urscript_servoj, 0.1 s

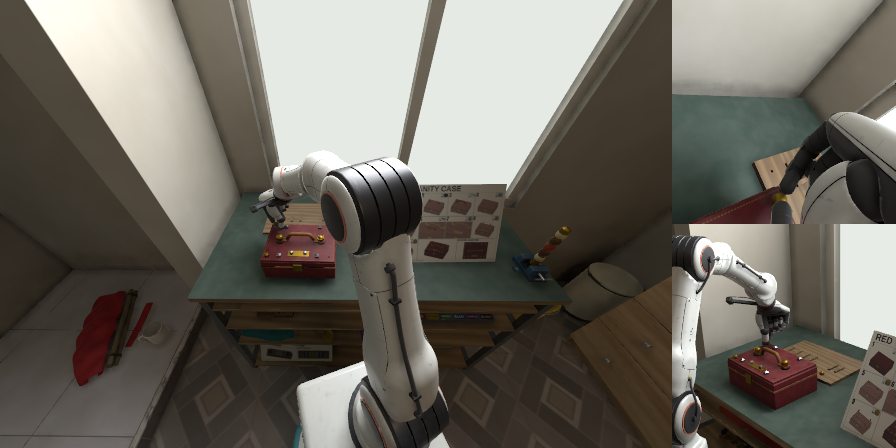R joints -10 20 100 10 26 -30, 709 161 114, 2 0 -100, 94 35 2, 2, tips 24 50 155, 26 81 157, 9 63 89, -15 60 80, -31 59 72. Torso joints 496. Base. Camera 21 132 709, 70 -22 -68, -30 -95 0
servoj([-0.1758, 0.3498, 1.7470, 0.1673, 0.4582, -0.5228])
rq_move(252)
set_thumb([0.024, 0.050, 0.155])
set_index([0.026, 0.081, 0.157])
set_middle([0.009, 0.063, 0.089])
set_ring([-0.015, 0.060, 0.080])
set_little([-0.031, 0.059, 0.072])
set_torso([0.496])
set_base([0.000, 0.000, 0.0000])

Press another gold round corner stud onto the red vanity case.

servoj([-0.1745, 0.3529, 1.7534, 0.1785, 0.4479, -0.5307])
rq_move(255)
set_thumb([0.025, 0.055, 0.153])
set_index([0.027, 0.077, 0.155])
set_ring([-0.015, 0.061, 0.080])
set_little([-0.030, 0.059, 0.072])
set_base([0.000, 0.000, -0.0001])
